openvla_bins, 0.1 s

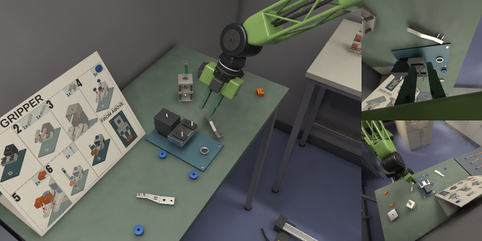R 75 -27 1041, -36 76 54, 81 54 -23, 24. Base. Camera 844, -1 -68 -73

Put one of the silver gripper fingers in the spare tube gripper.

128 127 130 122 137 148 59 128 128 128
